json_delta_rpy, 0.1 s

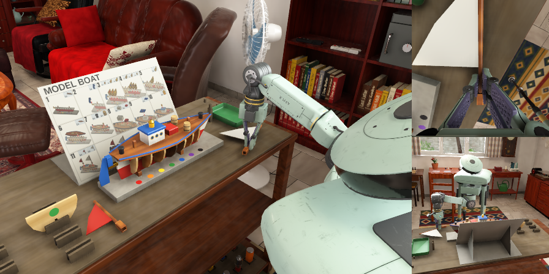R 777 -128 36, -4 3 -100, -70 -71 0, 6. Base. Camera -100 396 653, 80 -33 -51, -37 -93 2

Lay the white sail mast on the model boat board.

{"arm": {"position": {"x": 0.0, "y": -0.1, "z": -2.0}, "grip": 0.00}}
